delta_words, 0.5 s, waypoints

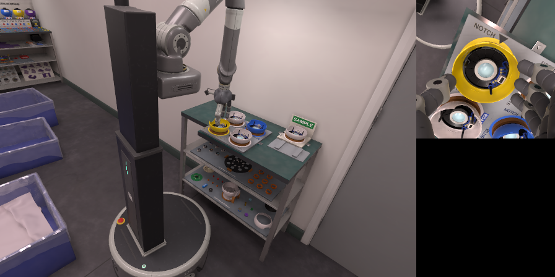R 121 582 1165, 0 100 0, 29 0 96, 90, tips 0 -58 176, 30 56 178, 0 56 178, -30 55 178. Base. Camera 674, 5 53 85, 100 -9 0

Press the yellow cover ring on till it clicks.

R down 11 away 1 tipaway 0 close 1t500500500i500500500r500501500 B500500500
